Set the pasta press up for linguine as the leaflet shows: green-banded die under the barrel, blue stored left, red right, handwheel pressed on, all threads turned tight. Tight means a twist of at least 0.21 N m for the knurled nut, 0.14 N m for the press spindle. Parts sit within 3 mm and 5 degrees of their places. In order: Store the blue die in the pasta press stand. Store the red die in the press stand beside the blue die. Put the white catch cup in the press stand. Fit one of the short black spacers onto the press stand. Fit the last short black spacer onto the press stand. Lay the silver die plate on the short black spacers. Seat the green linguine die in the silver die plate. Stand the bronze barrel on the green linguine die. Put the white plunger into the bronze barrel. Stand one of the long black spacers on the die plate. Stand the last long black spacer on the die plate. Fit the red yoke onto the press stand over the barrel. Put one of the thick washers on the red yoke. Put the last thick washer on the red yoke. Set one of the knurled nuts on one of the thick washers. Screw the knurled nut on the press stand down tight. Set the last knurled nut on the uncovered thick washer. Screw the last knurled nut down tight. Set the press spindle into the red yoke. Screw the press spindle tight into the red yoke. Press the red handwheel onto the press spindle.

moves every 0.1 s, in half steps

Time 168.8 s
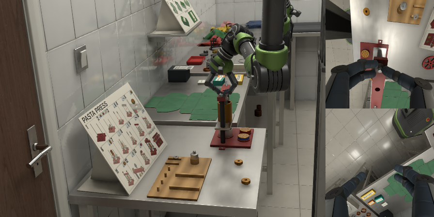C519 R635604794500600500428500430063t500459645i512540647m488540647e606591708 L545633675499600500403499525009t500513629i512488632m488486632e571593586

hold
hold
hold
hold
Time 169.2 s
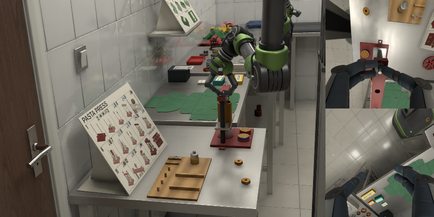C519 R635604794500600500428500430063t500459645i512540647m488540647e606591708 L545634675499600500403499525009t500513629i512488632m488486632e571593586

hold
Lt500499501i500499501m500503500
Lt500513512i500486511m500490510
Lt500537519i500464517m500466517
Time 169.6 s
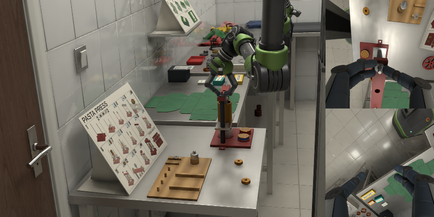C519 R635604794500600500428500430063t500459645i512540647m488540647e606591708 L545634675499600500403499525015t500516634i512485636m488484636e571593586

Lt500555516i500449515m500451515
Lt500552507i500450509m500451509
Li500466500m500470500
hold
